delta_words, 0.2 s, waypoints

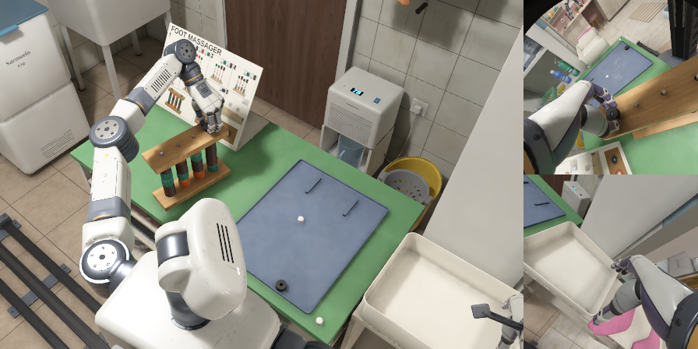R 484 914 371, 0 100 0, 48 0 88, 96, tips 15 -12 123, 21 106 124, 4 106 125, -13 107 122, -28 104 102. L -157 971 1014, 1 100 0, -72 1 69, 22, tips 16 -27 124, 24 -64 125, 6 -65 125, -10 -43 56, -22 -42 51. Base. Camera 1186, 0 76 65, 100 0 0

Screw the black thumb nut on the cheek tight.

R right 0 L right 1 ccw 11 tipleft 1 open 10t500505500i500495500m500495500r500500500l501501501 B500500500
